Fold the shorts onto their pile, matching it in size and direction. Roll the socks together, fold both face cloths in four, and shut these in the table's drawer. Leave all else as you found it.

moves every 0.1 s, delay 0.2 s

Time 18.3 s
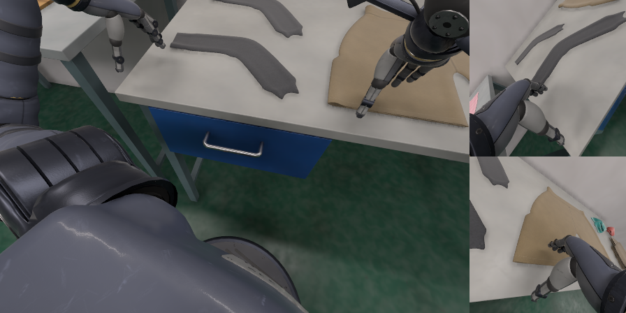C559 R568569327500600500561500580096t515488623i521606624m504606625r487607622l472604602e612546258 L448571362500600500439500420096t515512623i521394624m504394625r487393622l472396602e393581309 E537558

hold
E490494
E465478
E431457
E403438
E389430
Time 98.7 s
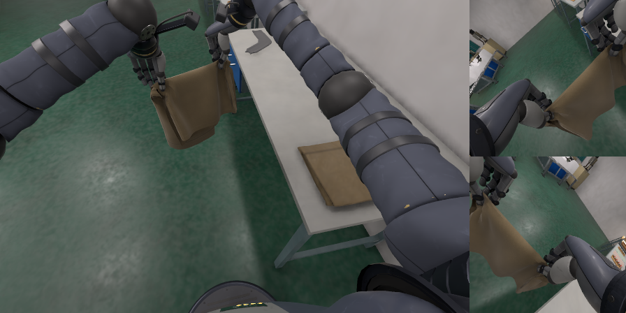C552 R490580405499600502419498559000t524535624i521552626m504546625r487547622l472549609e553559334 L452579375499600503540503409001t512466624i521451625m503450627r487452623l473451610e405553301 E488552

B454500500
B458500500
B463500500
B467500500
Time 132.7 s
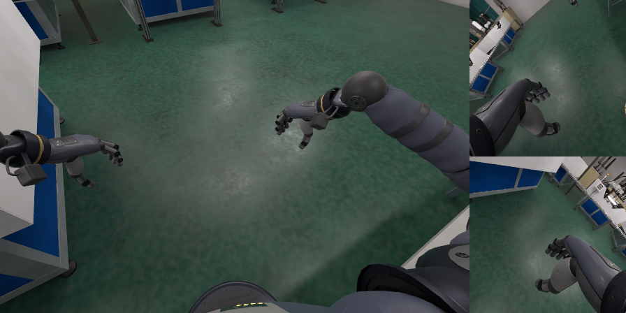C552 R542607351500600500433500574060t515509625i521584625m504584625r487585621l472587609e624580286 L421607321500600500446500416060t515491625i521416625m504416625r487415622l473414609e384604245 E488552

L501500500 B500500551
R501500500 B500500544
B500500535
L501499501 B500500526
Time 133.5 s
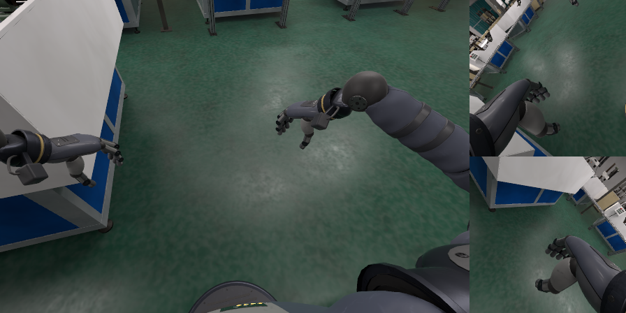C552 R543607351500600500433500574060t515509625i521584625m504584625r487585621l472587609e623580289 L421607321500600500446500416060t515491625i521416625m504416625r487415622l473414609e384604243 E488552

L499501503 B537500499
B548500500
B552500500
B549500500
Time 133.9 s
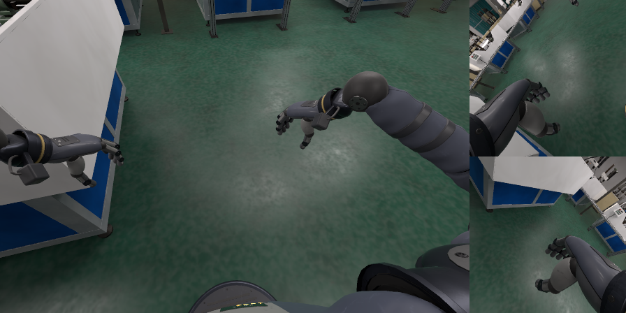C552 R542606351500600501433499574060t515509625i521584625m504584625r487585621l472587609e623580287 L421606322500600500446500416060t515491625i521416625m504416625r487415622l473414609e384604241 E488552

B540500500
B526500500
hold
B502500496
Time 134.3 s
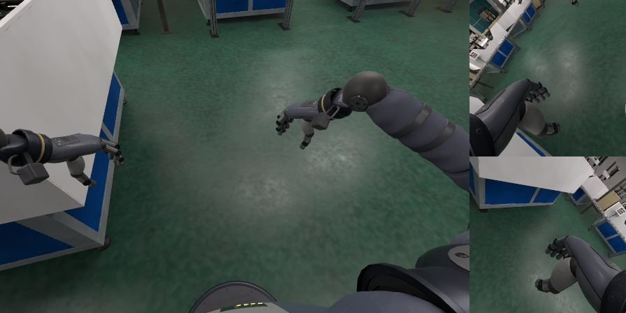C553 R543607350500600500433500574060t515509625i521584625m504584625r487585621l472587609e623580286 L421607321500600499446500416060t515491625i521416625m504416625r487415622l473414609e384604240 E488552

B503500490
B506500482
B508500475
R501502503 B511500469
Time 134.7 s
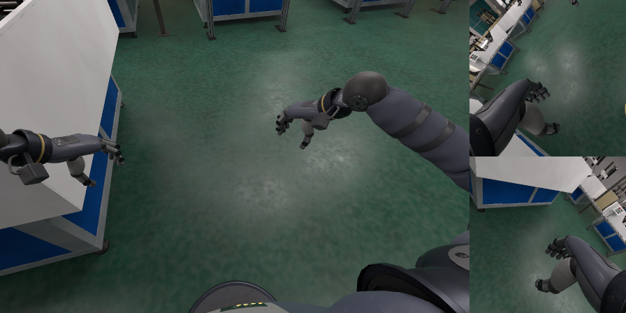C552 R542606351500600500433500574060t515509625i521584625m504584625r487585621l472587609e622580291 L421606322500600500446500416060t515491625i521416625m504416625r487415622l473414609e384604243 E488552

B513500463
L501499499 B515499456
B517499450
R501500501 B520499446
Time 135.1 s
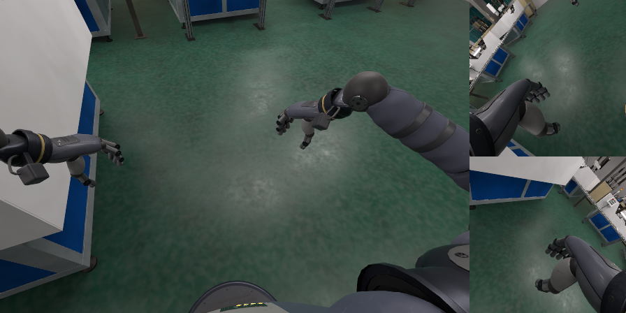C552 R543607351500600500433500574060t515509625i521584625m504584625r487585621l472587609e622580290 L421607321500600500446500416060t515491625i521416625m504416625r487415622l473414609e384604240 E488552

B521499442
L501500501 B523499436
R501500499 B524499432
B525498428
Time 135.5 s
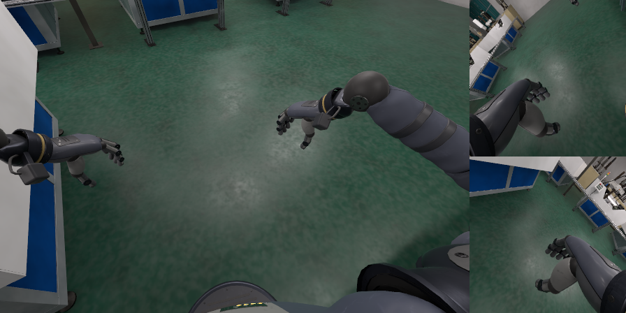C552 R543607351500600500433500574060t515509625i521584625m504584625r487585621l472587609e621580290 L421607321500600500446500416060t515491625i521416625m504416625r487415622l473414609e384604238 E488552

B527498424
L501500501 B528498423
B528498422
B529498419
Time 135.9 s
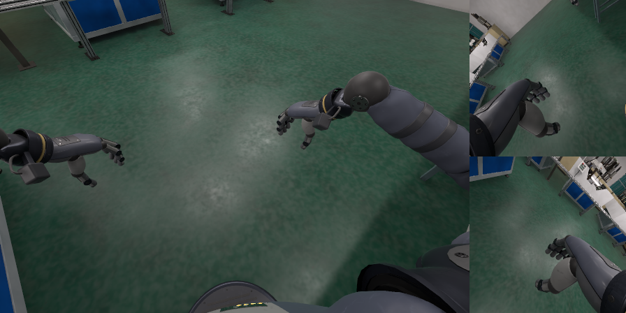C552 R543607351500600500433500574060t515509625i521584625m504584625r487585621l472587609e621580290 L422607322500600500446500416060t515491625i521416625m504416625r487415622l473414609e384604238 E488552

R501500499 B529498418
B529498417
B529497418
B529497418
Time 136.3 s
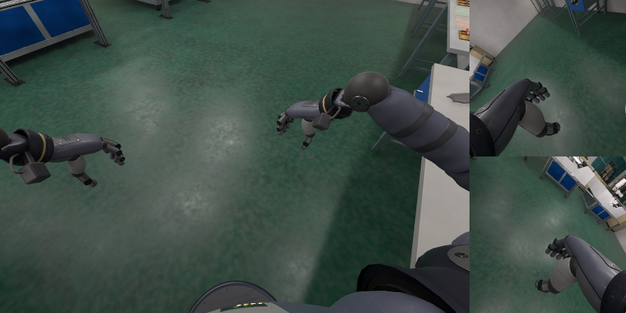C552 R543607350500600500433500574060t515509625i521584625m504584625r487585621l472587609e621580291 L422607322500600500446500416060t515491625i521416625m504416625r487415622l473414609e384604237 E488552

B529498421
B528498424
B527498425
B526498427
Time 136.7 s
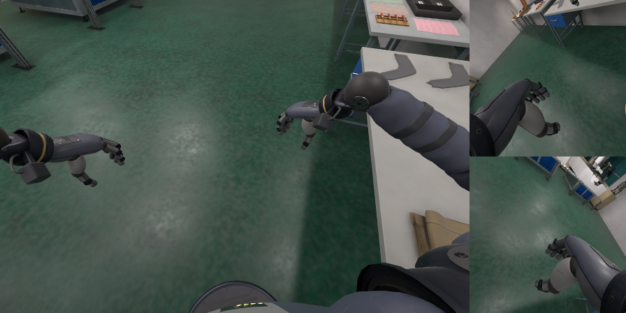C552 R543607350500600500433500574060t515509625i521584625m504584625r487585621l472587609e621580290 L422607322500600500446500416060t515491625i521416625m504416625r487415622l473414609e384604238 E488552

B525498431
B523498435
L500500499 B521498441
B520498446
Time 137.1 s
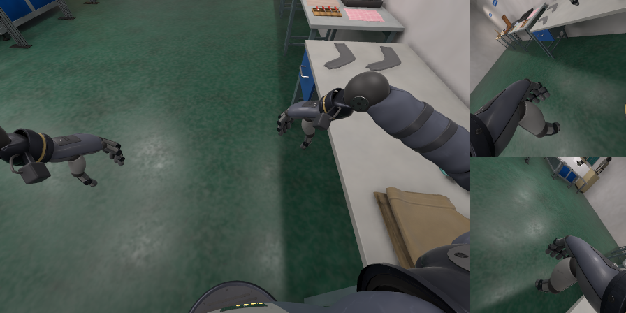C552 R543607350500600500433500574060t515509625i521584625m504584625r487585621l472587609e623580288 L422607322500600500446500416060t515491625i521416625m504416625r487415622l473414609e384604243 E488552

B518499451
B516499456
R499500500 L499499499 B514499461
B512499466
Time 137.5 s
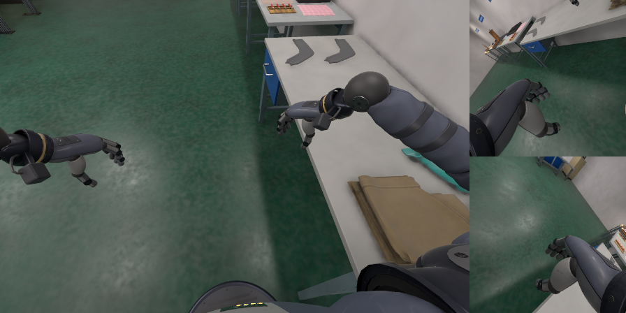C552 R543607350500600500433500574060t515509625i521584625m504584625r487585621l472587609e622580289 L422607321500600500446500416060t515491625i521416625m504416625r487415622l473414609e384604240 E488552

B509499473
B506499480
R499499499 B504499487
L499500498 B502499493
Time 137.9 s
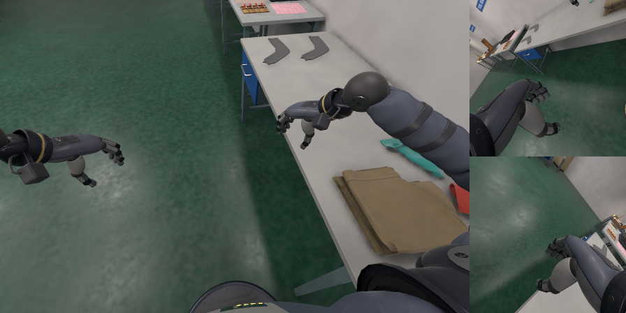C552 R543607351500600500433500574060t515509625i521584625m504584625r487585621l472587609e623580288 L421607321500600500446500416060t515491625i521416625m504416625r487415622l473414609e384604242 E488552

B502499498
B504499500
B508499500
B512499500
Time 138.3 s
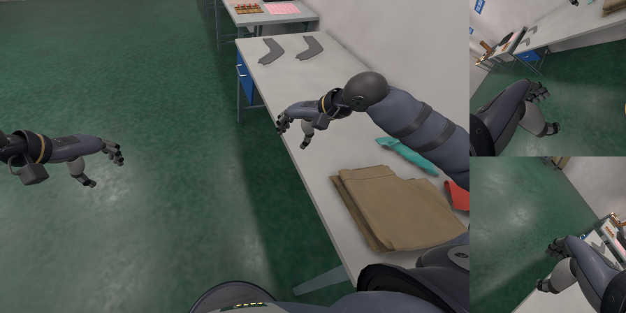C552 R543607351500600500433500574060t515509625i521584625m504584625r487585621l472587609e622580289 L421607321500600500446500416060t515491625i521416625m504416625r487415622l473414609e384604242 E488552

B515499502
B519499504
B523499504
B526500505
